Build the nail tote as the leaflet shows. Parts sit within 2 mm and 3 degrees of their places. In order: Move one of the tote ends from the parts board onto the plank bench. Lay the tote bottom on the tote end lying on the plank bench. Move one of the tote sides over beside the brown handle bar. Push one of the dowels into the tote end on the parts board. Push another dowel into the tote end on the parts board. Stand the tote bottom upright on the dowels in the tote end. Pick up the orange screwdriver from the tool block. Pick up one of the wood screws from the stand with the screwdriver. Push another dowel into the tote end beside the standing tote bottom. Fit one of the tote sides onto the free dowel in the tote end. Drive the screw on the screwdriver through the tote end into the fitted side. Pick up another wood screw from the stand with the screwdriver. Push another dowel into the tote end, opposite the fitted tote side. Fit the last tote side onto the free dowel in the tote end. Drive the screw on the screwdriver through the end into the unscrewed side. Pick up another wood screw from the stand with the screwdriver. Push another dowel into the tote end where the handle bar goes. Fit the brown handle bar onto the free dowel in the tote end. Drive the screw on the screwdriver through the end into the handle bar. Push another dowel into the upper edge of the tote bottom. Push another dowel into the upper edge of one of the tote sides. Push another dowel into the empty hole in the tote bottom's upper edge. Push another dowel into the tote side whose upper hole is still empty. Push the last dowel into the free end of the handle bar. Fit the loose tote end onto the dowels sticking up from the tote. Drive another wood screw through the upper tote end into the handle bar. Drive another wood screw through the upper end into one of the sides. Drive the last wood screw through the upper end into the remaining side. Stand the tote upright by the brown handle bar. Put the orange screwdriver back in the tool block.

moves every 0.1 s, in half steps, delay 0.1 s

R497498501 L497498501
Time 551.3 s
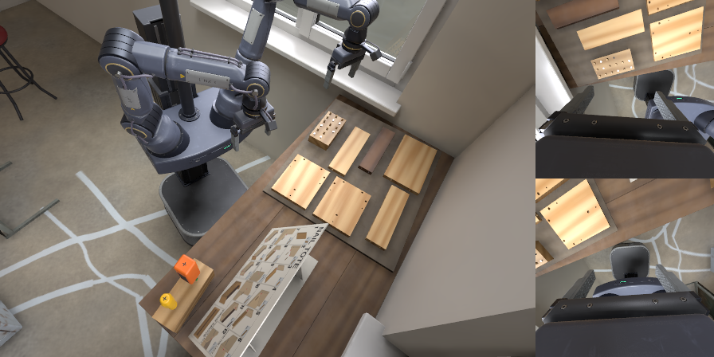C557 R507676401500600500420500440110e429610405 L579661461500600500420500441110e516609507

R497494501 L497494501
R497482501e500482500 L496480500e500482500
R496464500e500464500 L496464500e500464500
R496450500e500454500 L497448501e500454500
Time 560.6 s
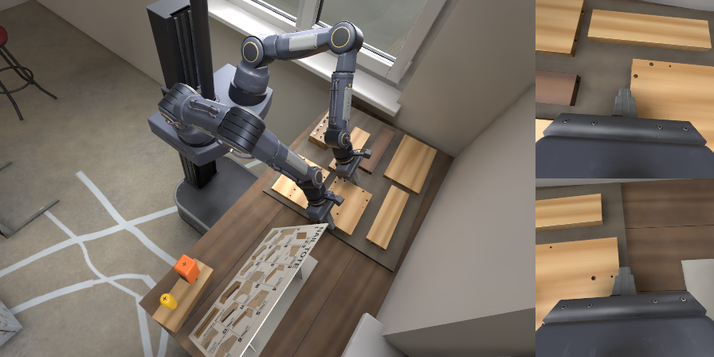C557 R582731355550578464444498417000e498628371 L611732401553579469447502415000e576629473

R462474535505500498500 L441472493495508502500
R443482539505500498500e464474493 L423480495495510502500
R429488542505500498500e457476488 L412486497497510503500
R430492540504502500500e462480488 L412490497497510503500
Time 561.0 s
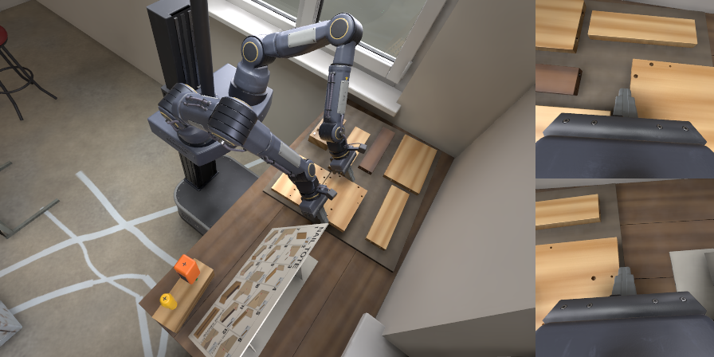C557 R575727357550579463442498418000e492622370 L605727402553579468446502416000e573623475

R439492539 L418490497497510503500
R457494535505500498500 L436492493494510504500
R476496531 L452494491
R492496527 L466494487
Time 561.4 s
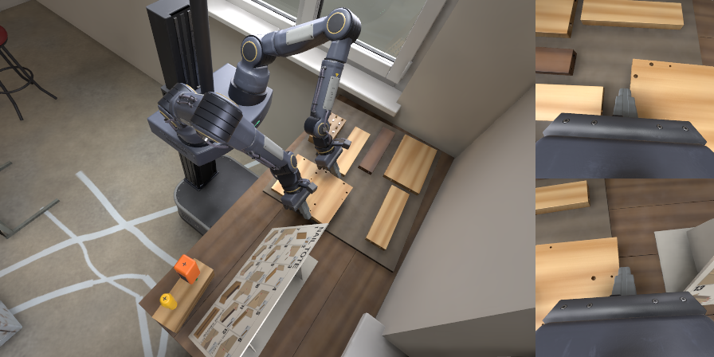C557 R559726361548579461440497420000e485618368 L592726405552579467443503418000e571620475

hold
hold
hold
B497498500
B489494500
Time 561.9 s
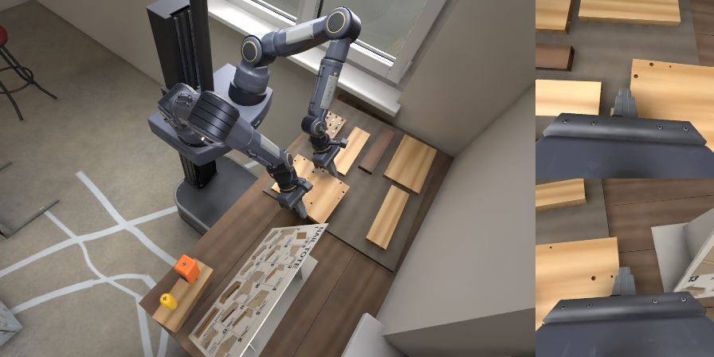C557 R556726362547579461438498421000e484617368 L589726405551579466442502418000e571620475

B477487500
B465480500
B455474500
B448471500
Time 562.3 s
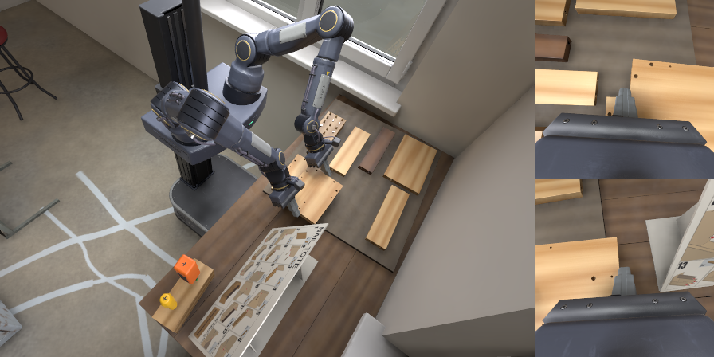C557 R547726363547579461438497421000e474617369 L580726407551579466442502418000e561620476

B445469500
B444468499
B445469499
B451473500
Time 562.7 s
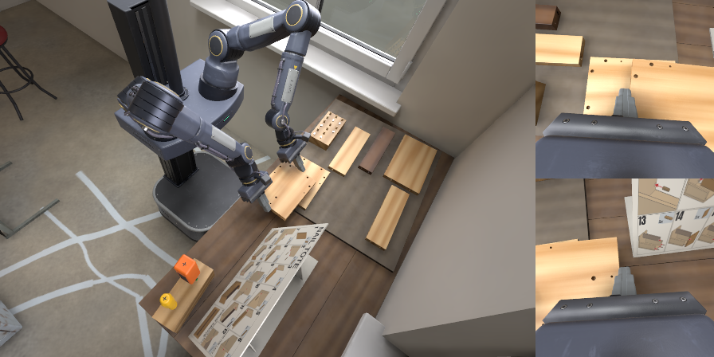C557 R521726366547579461438497421000e448617373 L554726410551579466442502418000e536620479

B457476500
B468482500
B480489500
B492495500
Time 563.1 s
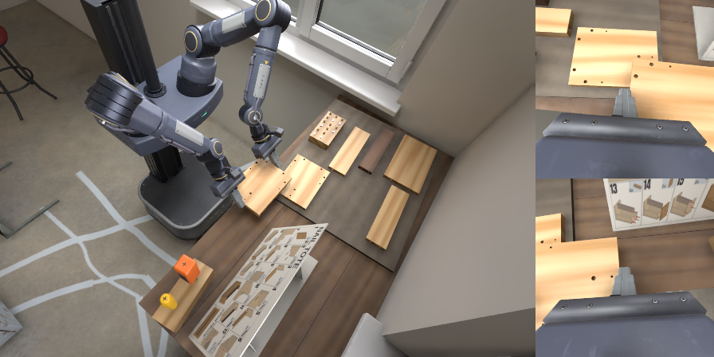C557 R500725369547579461438498421000e428617375 L533726412551579466442502418000e516620482

hold
B501498500
B500496500
B500494500
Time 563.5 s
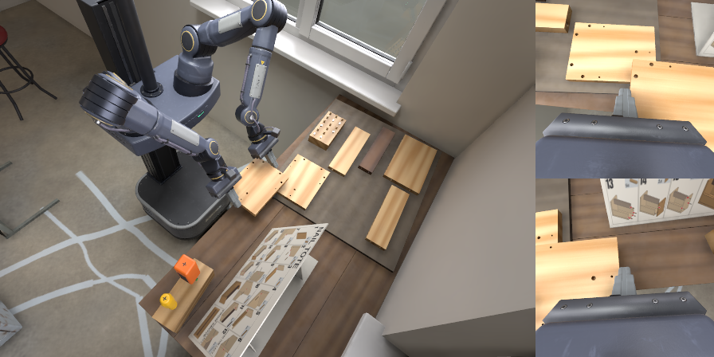C557 R499726369547579461438497421000e426617375 L531726412551579466442502418000e513620482

B500492500
B500491500
B500490500
B500490500
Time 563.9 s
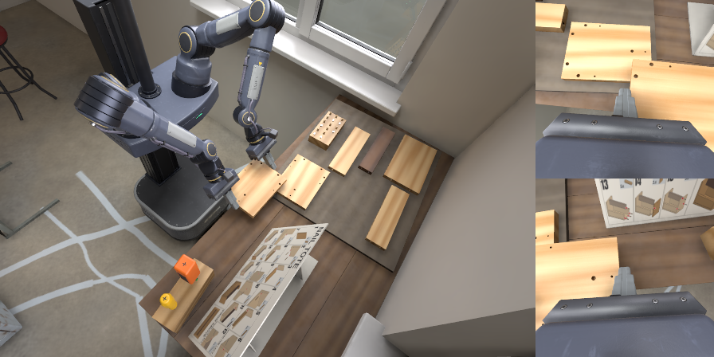C557 R496726366547579461438497421000e424617373 L529726410551579466442502418000e511620480

B500489500
B500489500
B500490500
B500490500
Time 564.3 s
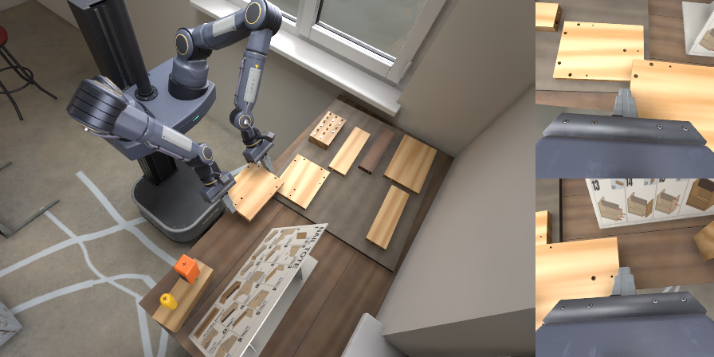C557 R494726363547579461438497421000e421617369 L526726406551579466442502418000e509620476

B500491500
B500492500
B500493500
B500494499
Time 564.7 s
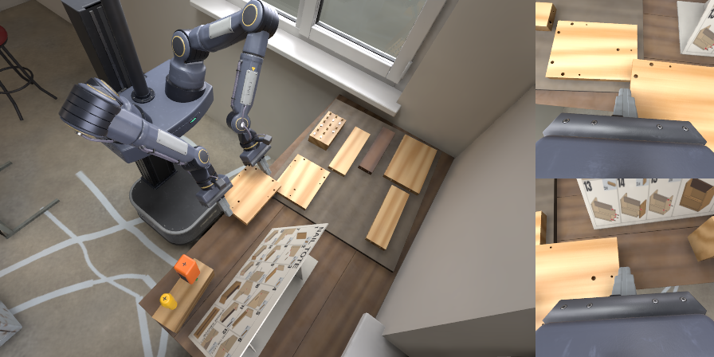C557 R491726360547579461438498421000e419617366 L524726403551579466442502418000e506620473

B500496500
B500497500
B500496500
B500486500
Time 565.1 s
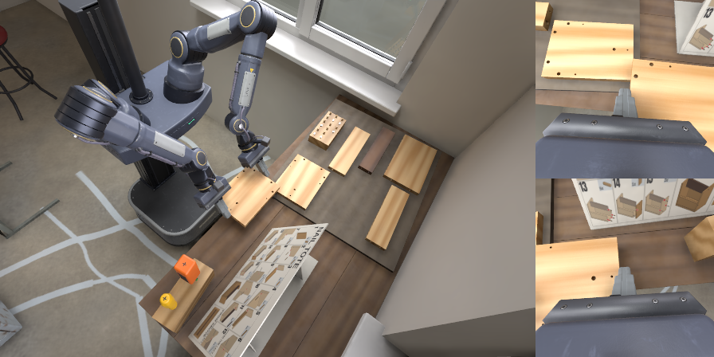C557 R490726358547579461438498421000e418617365 L523726402551579466442502418000e505620471

B500472500
B500462500
B500465499
B500479500
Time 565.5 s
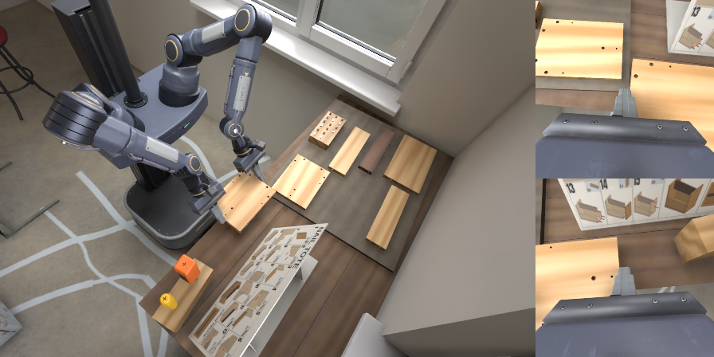C557 R485726351547579461438497421000e412617357 L517726394551579466442502418000e499620464

hold
hold
hold
hold
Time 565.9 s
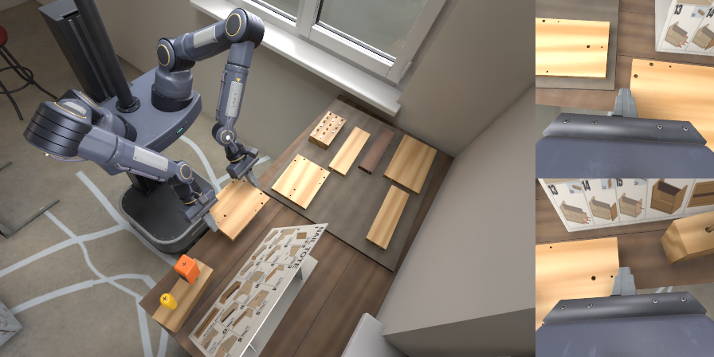C557 R481726347547579461438497421000e409617353 L514726390551579466442502418000e496620460

hold
hold
hold
R511498523 L482496485
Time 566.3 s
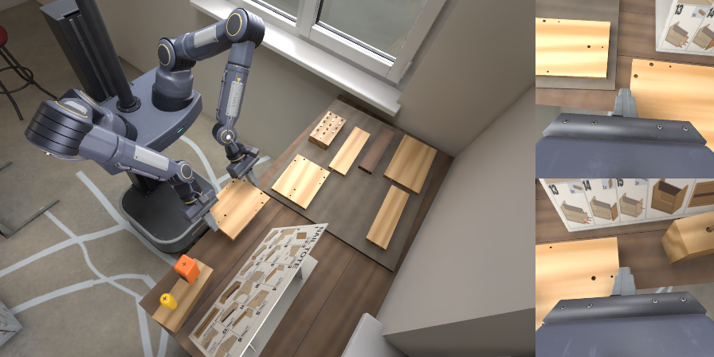C557 R481726346547579461438498421000e409617353 L514726390551579466442502418000e496620459

R511506521 L482504485
R511518521504494495500 L482514485
R511530521 L482528485496504500500
R511538521 L480538484
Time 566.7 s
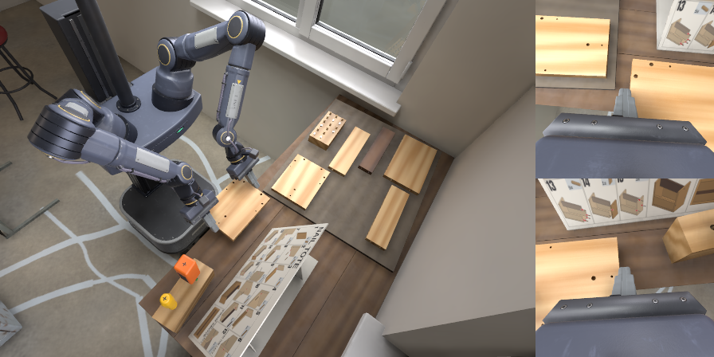C557 R481728346547579461438498421000e410619352 L514728390551579466442502419000e497621459

R509536521 L480534484
R511528523 L482524485
R511518523 L482516485
R511512521 L482512485
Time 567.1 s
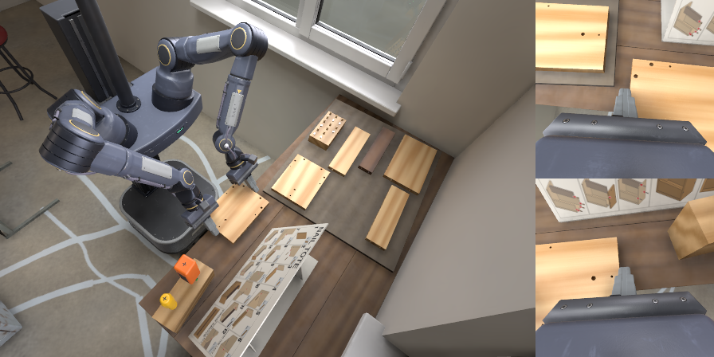C557 R481735346548579461439498421000e413625349 L514735390552579466443503418000e499627455

R509508521 L482508485
R509504522 L482504485
R511500521
R509500521 L484498486
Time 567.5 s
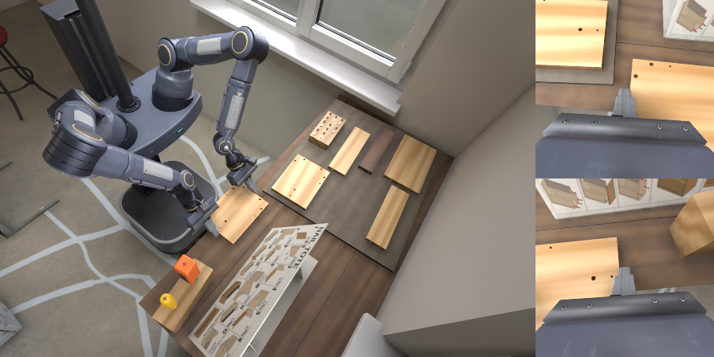C557 R481738346548578461439498421000e414628348 L514738390552578466442503418000e500630454

R505500515 L488498491
R501498509 L492496497
R495496502 L498494506
R491490495 L504488512
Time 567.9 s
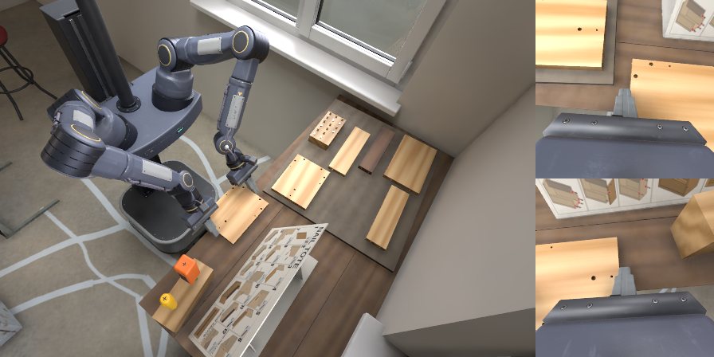C557 R481738346549579462440499420000e413628347 L514738390551579465441501419000e500630455

R490474492 L506474513
R492458493e476468508 L504458508
R496438499 L500438504
R496428499 L501426503
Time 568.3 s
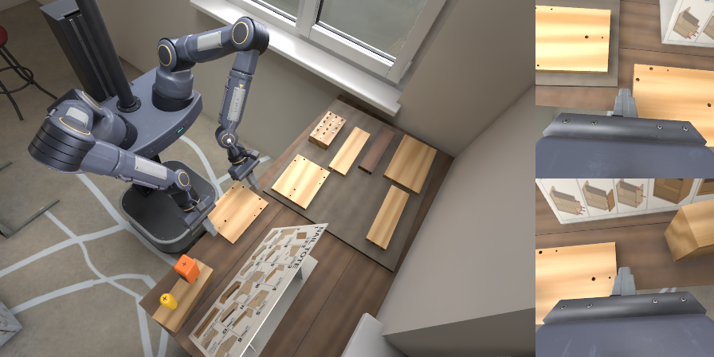C557 R480732345550579463440500420000e409623348 L515732392550579464441500419000e500625459

R497428501 L499428502
R499440502 L499442504
R499464502 L499466502
hold
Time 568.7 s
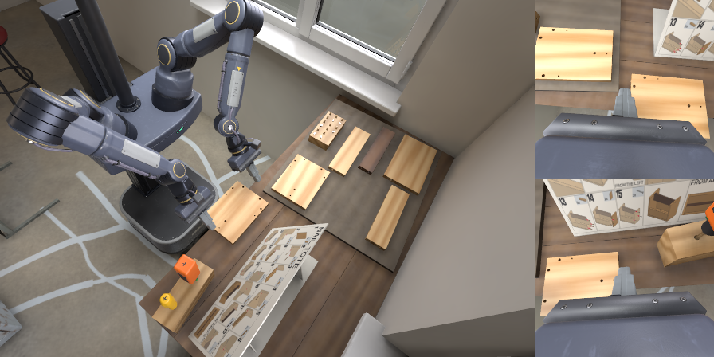C557 R480719345550579463440500420000e403612355 L515719392550578463441500419000e495615465

L500498500
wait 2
R499498502
B501502500
B504507500
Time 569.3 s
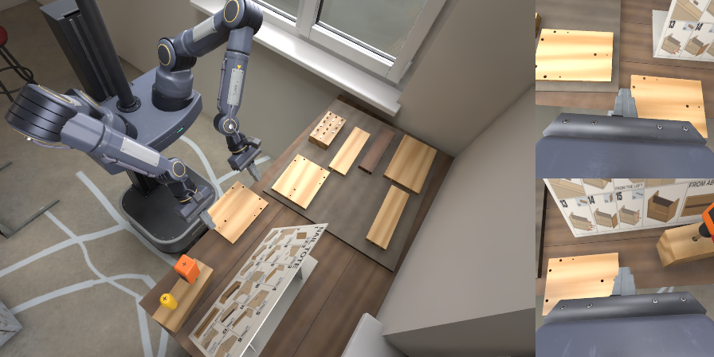C557 R479718345550579463440500420000e403610356 L515718392550579463441500419000e494614466

B508515500
B512525500
B516533500
B520540500
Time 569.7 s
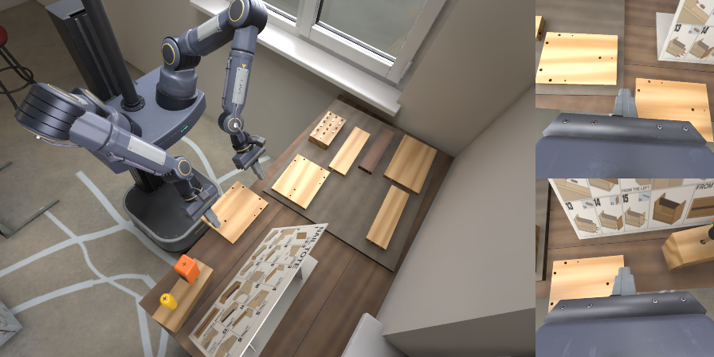C557 R485718347550579463440500420000e409610359 L520718394550578464441501419000e500614468

B524547501
B526551501
B528557500
B529560500
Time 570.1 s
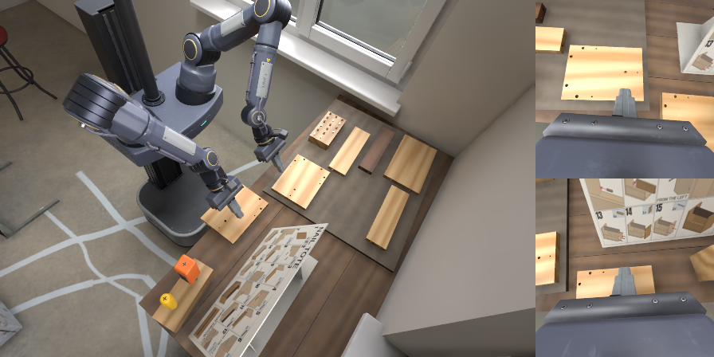C557 R501718355550579464441500420000e428610368 L536718403550579464441500419000e519614478

B531563500
B532564501
L497498501 B534567501
B533566501
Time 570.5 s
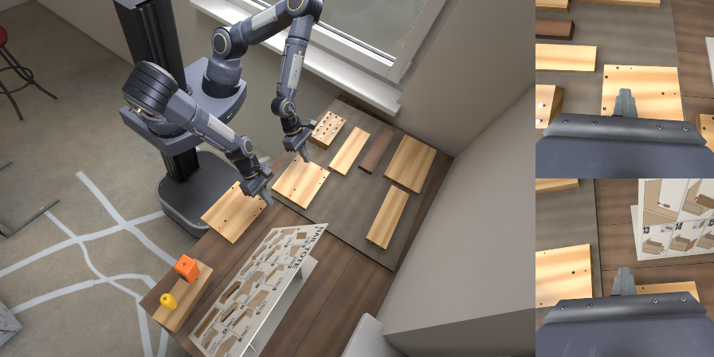C557 R529718370550579463440500420000e453610381 L564718417550578464441500419000e544614491

B532564500
B530559500
B529557500
B526551501
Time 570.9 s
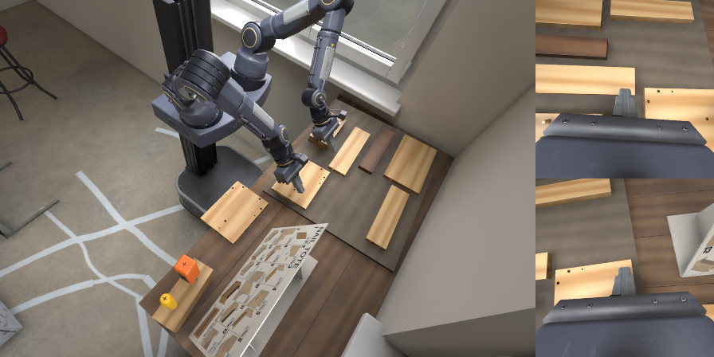C557 R553718382550579463441500420000e480610394 L588718429550579464441500419000e570614504

B523546501
B519539500
B516532500
B512524500
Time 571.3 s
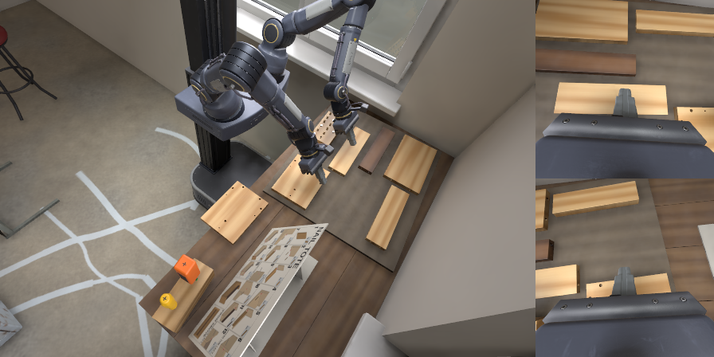C557 R576718393550579463441500419000e499610404 L611718441550579464441500419000e590614514

B508515500
B503507500
hold
hold
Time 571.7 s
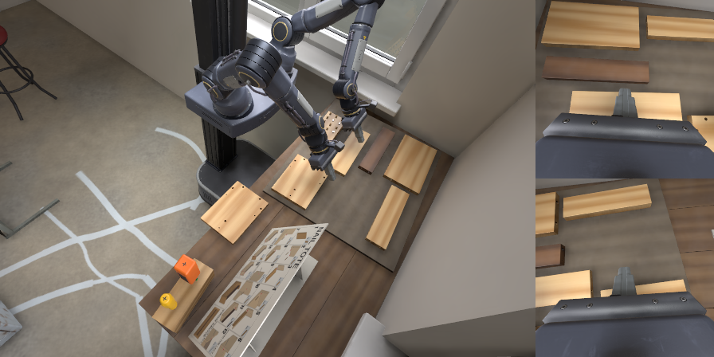C557 R583718397550579463441500419000e506610408 L618718445550579464441500419000e597614518

hold
hold
hold
hold
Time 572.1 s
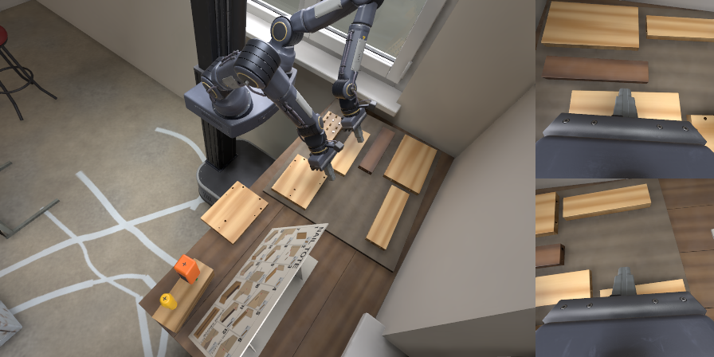C557 R583718397550579464441500419000e506610408 L618718444550578464441500419000e597614518

hold
L512504485496506499540
L527508467492512497540
L551514444489522496540
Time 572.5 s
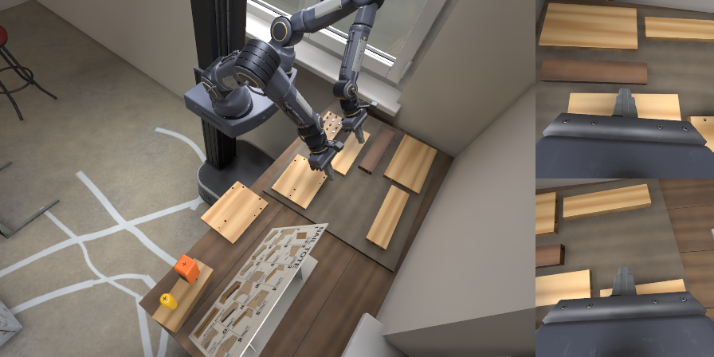C557 R583718397550579464441500419000e506610408 L620719442550578461439499421000e597615518

R504498501 L571516430484530496540
R520500503 L587512438484532498540
R543500505 L599506458484530503540
R576502507500498500500 L604496490484520509540
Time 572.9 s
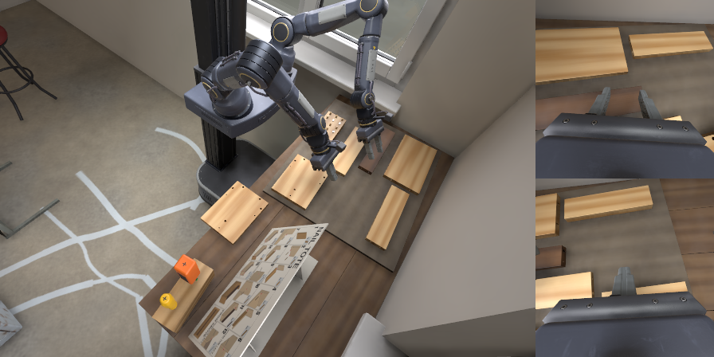C557 R585718397550579464441500419000e507611408 L632722431543573447426494433051e604624518

R605500509 L608488519485510512540
R620500510500496500500e578542518 L608484542486500514530e485488482
R622500511e574552514 L604482553489492513500e491496484
R622500509500496500500 L602486564496484511500
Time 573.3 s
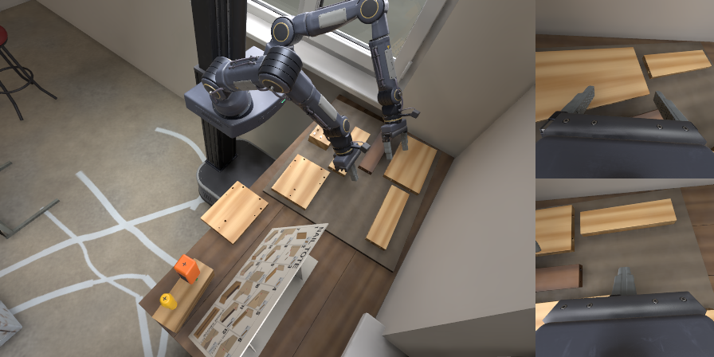C557 R607719398550579465442500418000e521616412 L657720434532570436422480440110e604624517

R628500511 L605488567502480507500
R624500510 L602494564509478503500
R624502510500498500500 L598498558517478500500
R619502508498496499500 L573508540518484498500
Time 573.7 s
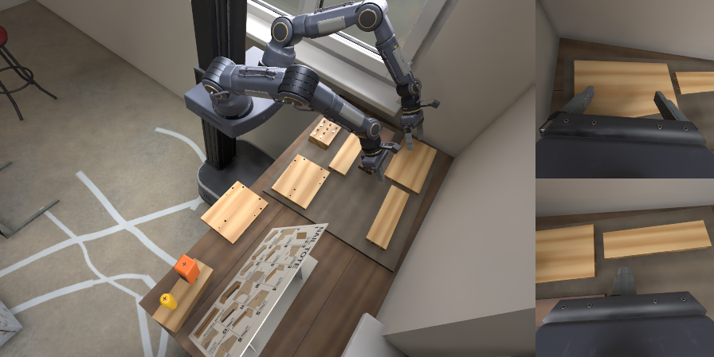C557 R634720401550579466444500417000e536630415 L679719447537573443433478429110e603626511

R611504507499496497500 L548522526516488497500
R588514505 L524530515
R563528502 L510528508
R532534501 L499516504
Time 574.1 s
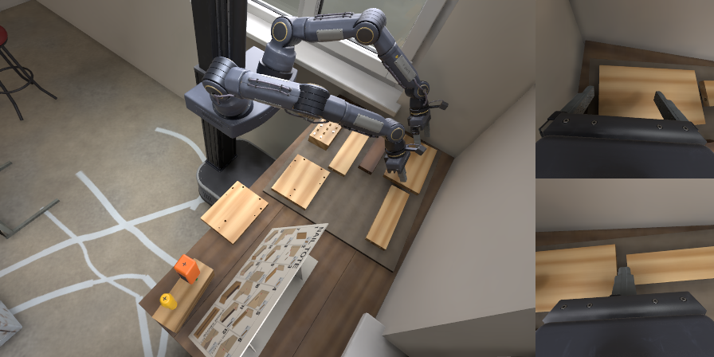C557 R654721402551579467445500416000e549649422 L688723452541578452437486423110e603633503

R508530501 L496506500
R498518499500498500500
hold
R496500499500500500500
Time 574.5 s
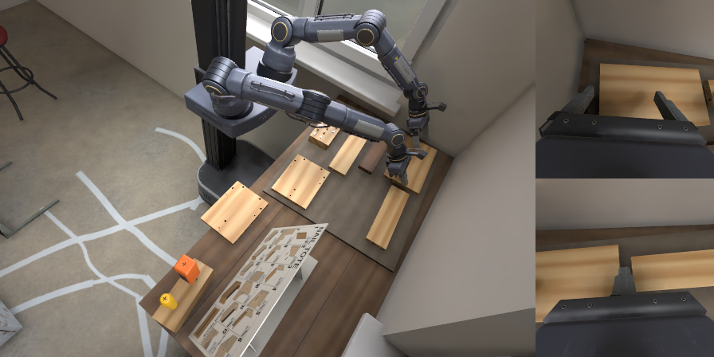C557 R658728402551579467446500416000e552658426 L689725452541577452438486423110e603635503

hold
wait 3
R494498500 L496498499
hold
hold
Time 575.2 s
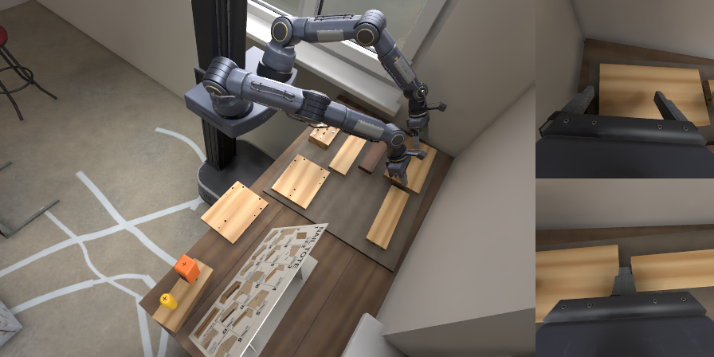C557 R658728402551579467446500416000e552658425 L689725452541577452438486423110e603635503

hold
R497502501 L497502501
R498508499 L496508499
R498514499 L496514499e509516499
R496518499501500498500 L497518497e508518501
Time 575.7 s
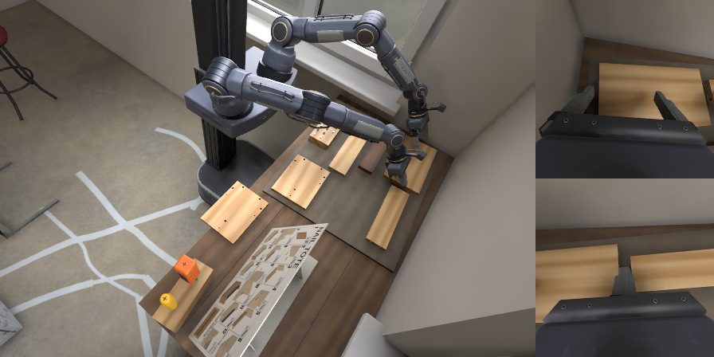C557 R658729402551579467446500416000e553659426 L688726452541577452438486423110e604635503

R496520499 L498522499e511522500
R496522500 L497522501e509520499
R497518501 L496518500e507516498
R497512501 L496512499e503514497
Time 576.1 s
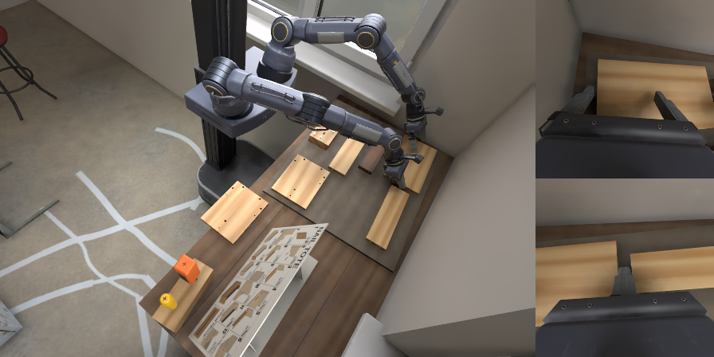C557 R658733402552579467446500416000e553662426 L688731452541577452438486423110e605638503

R498504506 L493504495e500510494
R500500511 L492500493e496506492
R504498512 L490496488e495504490
R506498513 L488498487e496506488
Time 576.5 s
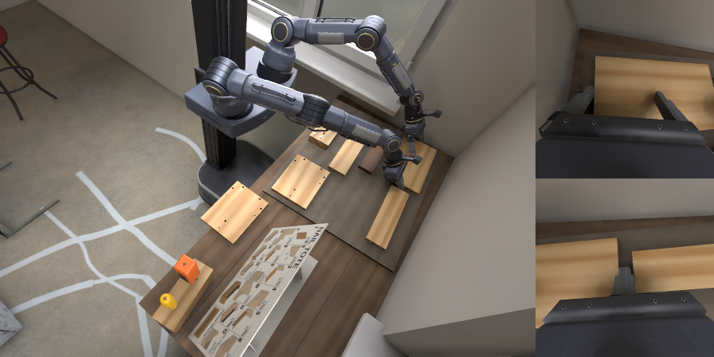C557 R658735402552579467446500416000e553663427 L688733451541577452438486423110e605639503

R506498517 L485498482e494504487
R507498522 L484498481e495504490
Le496504492
R507498522
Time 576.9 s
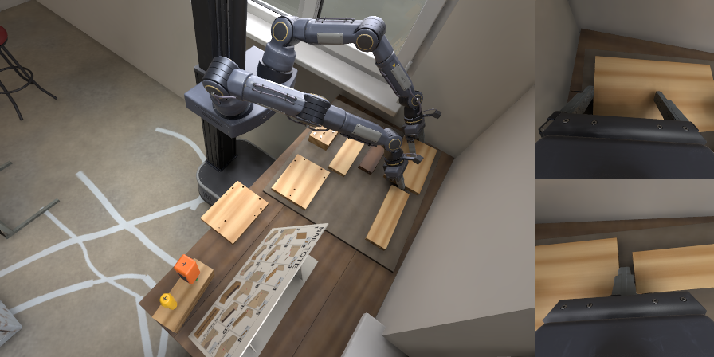C557 R659735403550579465445499417000e554664428 L688733451543578454439487422110e604639502

L484496479
hold
hold
R505494521 L482492479
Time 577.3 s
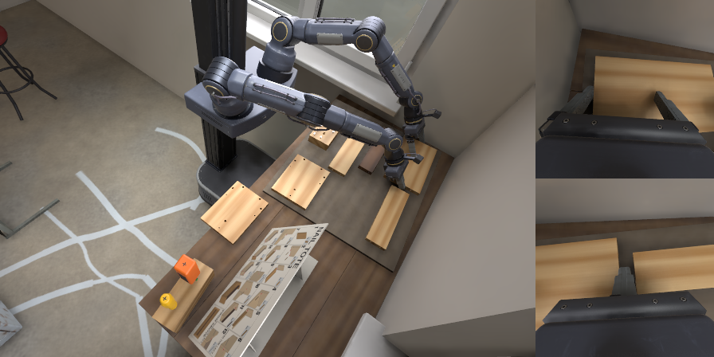C557 R659735403550579465445498417000e554665429 L688733451543578454439488421110e604639501

R505490521 L482488479
R505482521 L482480479
R502474522 L482476480
R497466520 L476470478
